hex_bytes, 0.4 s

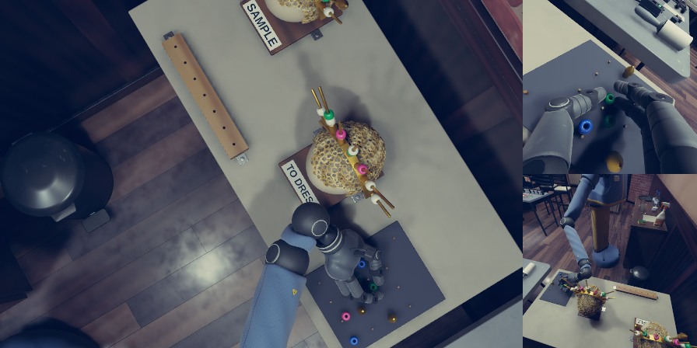R 236 1495 -113, 58 61 -54, -46 -30 -84, 12, tips 0 -18 177, 15 16 178, -15 18 179. Base. Camera 1520, -1 100 9, 100 1 0

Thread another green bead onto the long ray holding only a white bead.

81880A7EB800800800FFF8008217E98007D97F48007DC7EC800800800
